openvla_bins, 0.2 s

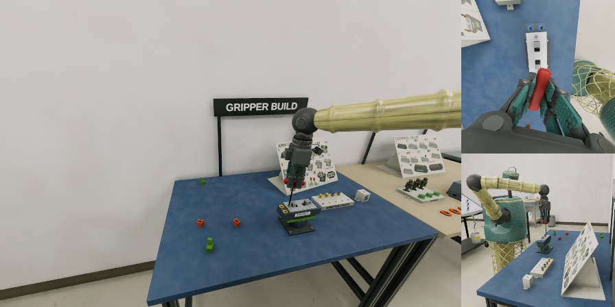R 241 108 589, -2 92 39, -14 38 -91, 19. Base. Camera 560, 0 -92 -39

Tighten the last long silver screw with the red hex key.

128 128 128 128 205 159 0 128 128 128
